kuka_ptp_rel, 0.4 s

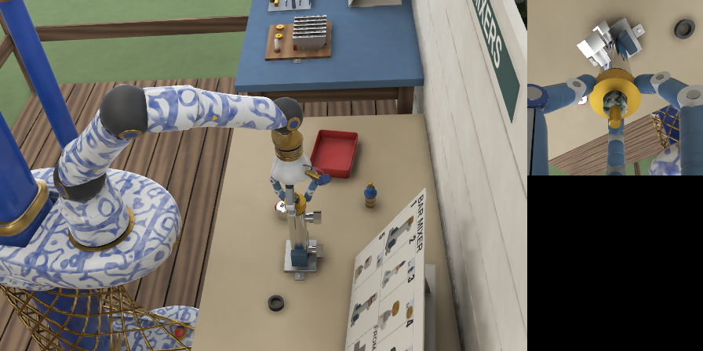R joints 24 38 54 99 -36 61 -173, 514 118 207, 1 0 -100, -82 -58 -1, 42, tips 0 -29 145, 25 15 145, -25 16 145. Torso joints 539. Base. Camera 800 -829 1227, -26 68 -68, 96 25 -11

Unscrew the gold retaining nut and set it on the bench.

PTP_REL {A1 1.06, A2 0.53, A3 2.01, A4 0.02, A5 -1.19, A6 0.71, A7 0.34}
GRIP(27.6)
SET_index({index_x -1.1, index_y 0.9, index_z 0.0})
SET_middle({middle_x -1.0, middle_y -0.6, middle_z 0.8})
